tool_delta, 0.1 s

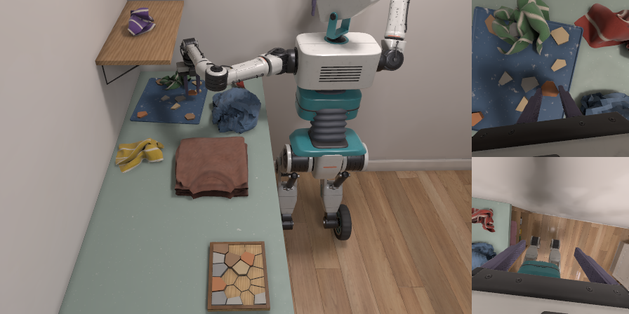R 439 687 1800, 0 100 0, 100 0 4, 128. L -213 1000 1602, -4 99 14, 96 0 26, 43. Base. Camera 1060, 0 67 74, 100 0 0

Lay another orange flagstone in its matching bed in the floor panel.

R500500500500500500500 L477522471494500537490 B500500500
